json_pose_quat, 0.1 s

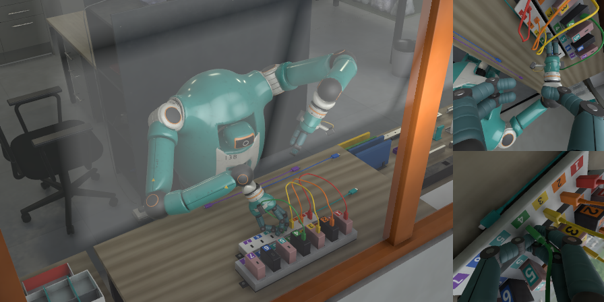R 512 -93 45, 44 31 -84, 44 74 50, 0, tips 0 1 138, 12 16 147, -12 -8 139. L 445 7 293, -23 -38 -90, 69 -71 12, 36, tips 0 27 130, 12 -26 130, -12 -26 130. Base. Camera 1537 -898 1233, -71 43 -55, 54 84 -4
{"right": {"position": [0.512, -0.093, 0.045], "rotation": [0.171, 0.280, 0.918, 0.222], "gripper": 0.000, "thumb": [0.000, 0.001, 0.138], "index": [0.012, 0.016, 0.147], "middle": [-0.012, -0.008, 0.139]}, "left": {"position": [0.445, 0.007, 0.293], "rotation": [0.137, 0.907, 0.356, -0.179], "gripper": 0.036, "thumb": [0.000, 0.027, 0.130], "index": [0.012, -0.026, 0.130], "middle": [-0.012, -0.026, 0.130]}, "base": [0.000, 0.000, 0.000]}

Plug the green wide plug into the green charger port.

{"right": {"position": [0.512, -0.090, 0.031], "rotation": [0.165, 0.282, 0.920, 0.216], "thumb": [0.000, 0.022, 0.123], "index": [0.012, -0.020, 0.128], "middle": [-0.012, -0.023, 0.130]}, "left": {"position": [0.447, 0.007, 0.293], "thumb": [0.000, 0.028, 0.130]}}
